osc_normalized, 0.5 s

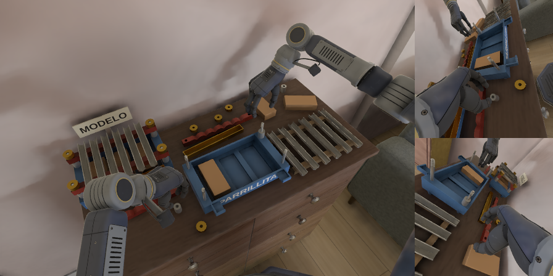R 551 -211 983, -2 3 -100, 7 100 3, 58, tips 15 10 125, 24 83 125, 6 83 125, -10 40 66, -22 39 59. L 433 177 971, 0 0 -100, -39 92 0, 25, tips 15 -27 124, 24 -67 125, 6 -66 126, -10 -40 66, -21 -39 59. Base. Camera 115 224 1588, 56 -28 -78, -53 -85 -7

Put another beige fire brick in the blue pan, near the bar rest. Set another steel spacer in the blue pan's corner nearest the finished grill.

[0.338, -0.298, -0.178, -0.037, -0.011, 0.036, -0.23, 0.000, 0.000, 0.000, 0.000, 0.000, 0.000, 0.000, 0.000, 0.000, 0.000, 0.000, 0.000, 0.000, 0.000, 0.000, 0.002, 0.022, -0.130, 0.000, 0.001, 0.019, 0.49, 0.000, 0.000, 0.000, 0.000, 0.000, 0.000, 0.000, 0.000, 0.000, 0.000, 0.000, 0.000, 0.000, 0.000, 0.000, 0.000, 0.000, 0.000]
